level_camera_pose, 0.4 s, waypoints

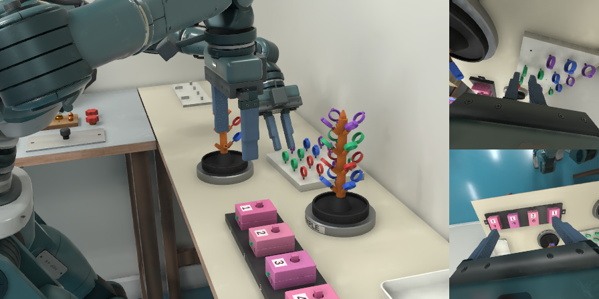R 1 288 769, 0 100 0, -32 0 95, 110. L 105 456 1160, 18 84 -52, 95 0 32, 20. Base. Camera 515, -2 37 93, 100 5 0
R500572442500600500468500595110 L526614540518584448595500532020 B500500500

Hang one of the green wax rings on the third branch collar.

L527619539
